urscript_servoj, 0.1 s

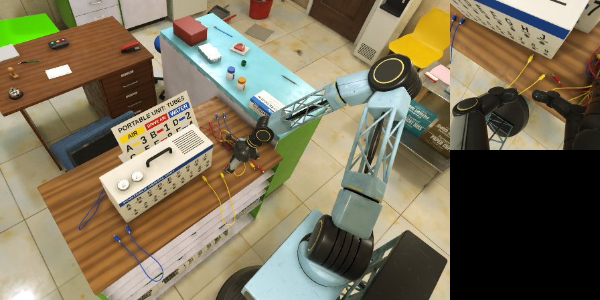R joints 71 57 50 126 -65 18 94, 576 -157 193, 27 31 -91, 40 -90 -19, 24, tips 0 -25 158, 30 125 156, 0 23 160, -30 123 159. Torso joints 781. Base. Camera 147 449 1303, 36 -47 -80, -70 -71 9
servoj([1.2362, 0.9992, 0.8772, 2.2005, -1.1367, 0.3145, 1.6325])
rq_move(215)
set_thumb([0.000, -0.025, 0.158])
set_index([0.030, 0.125, 0.156])
set_middle([0.000, 0.023, 0.160])
set_ring([-0.030, 0.123, 0.159])
set_torso([0.781])
set_base([0.000, 0.000, 0.0000])

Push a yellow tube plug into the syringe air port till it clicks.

servoj([1.1135, 0.9157, 0.7157, 2.2206, -1.1896, 0.1437, 1.7815])
rq_move(216)
set_thumb([0.000, -0.024, 0.158])
set_ring([-0.030, 0.125, 0.156])
